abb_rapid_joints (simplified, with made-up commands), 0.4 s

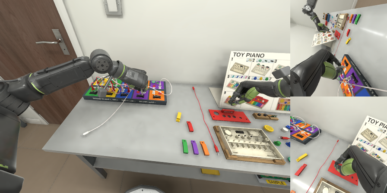R joints 92 81 -80 107 96 -60 30, 473 -331 135, -2 36 -93, 100 5 0, 0, tips 13 39 123, 18 49 125, 6 43 70, -10 41 62, -21 40 56. L joints 90 45 -78 106 95 -53 -48, 511 66 140, 52 -10 -85, 13 99 -3, 0, tips 16 -37 124, 16 -58 125, 7 -45 64, -10 -42 57, -22 -41 52. Torso joints 240. Base. Head 6 42. Camera 105 7 465, 74 7 -67, 10 -100 0
T_ROB_R: MoveAbsJ [91.6,81.4,-79.6,107.2,95.9,-59.6,30.0], v10, fine, tool0;
T_ROB_R: g_MoveTo 0.0;
T_ROB_R: Set_thumb [13.4,38.9,123.3];
T_ROB_R: Set_index [18.3,49.4,125.1];
T_ROB_R: Set_middle [6.3,43.5,69.6];
T_ROB_R: Set_ring [-9.6,40.8,61.7];
T_ROB_R: Set_little [-21.3,39.8,55.6];
T_ROB_L: MoveAbsJ [89.6,44.9,-77.7,105.8,95.1,-52.6,-47.5], v10, fine, tool0;
T_ROB_L: g_MoveTo 0.0;
T_ROB_L: Set_thumb [15.5,-36.7,124.0];
T_ROB_L: Set_index [15.8,-58.4,125.1];
T_ROB_L: Set_middle [6.8,-44.8,64.1];
T_ROB_L: Set_ring [-10.4,-42.1,56.8];
T_ROB_L: Set_little [-21.6,-41.4,52.0];
Set_torso [239.6];
Set_base [0.0,0.0,0.0];
Set_head [5.7,42.0];

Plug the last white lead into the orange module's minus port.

T_ROB_R: MoveAbsJ [91.3,79.6,-79.3,107.0,98.0,-59.9,26.9], v50, fine, tool0;
T_ROB_R: g_MoveTo 0.3;
T_ROB_R: Set_thumb [14.4,43.3,122.8];
T_ROB_R: Set_index [17.5,51.2,125.3];
T_ROB_R: Set_middle [6.3,43.5,69.1];
T_ROB_R: Set_ring [-9.6,40.8,61.1];
T_ROB_R: Set_little [-21.2,39.9,55.1];
T_ROB_L: MoveAbsJ [88.1,32.4,-76.6,77.0,102.6,-54.8,-68.2], v300, fine, tool0;
T_ROB_L: Set_thumb [16.4,-50.6,119.6];
T_ROB_L: Set_index [18.1,-45.2,120.1];
T_ROB_L: Set_middle [6.9,-44.8,63.1];
T_ROB_L: Set_ring [-10.5,-42.3,56.5];
T_ROB_L: Set_little [-21.1,-41.0,51.7];
Set_base [-0.1,0.2,0.0];
